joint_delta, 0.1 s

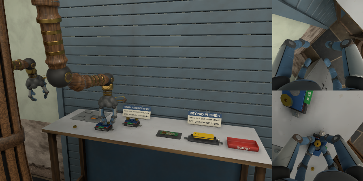R joints -66 6 49 80 -4 -84 -162, 525 -55 54, -1 1 -100, -100 0 1, 32, tips 0 -26 179, 26 0 179, 0 25 179, -26 0 179. L joints -9 -33 32 118 2 -66 98, 348 534 169, 30 33 -89, 43 -88 -19, 80, tips 0 50 179, 50 0 179, 0 -49 179, -50 0 178. Torso joints 705. Base. Camera -328 -1056 571, 73 65 -23, 66 -75 0

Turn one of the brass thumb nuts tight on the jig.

R497497498502500504503501t500500500i500500500m500500500r500500500 L500500500500500500500501t500500500i500500500m500500500r501500500
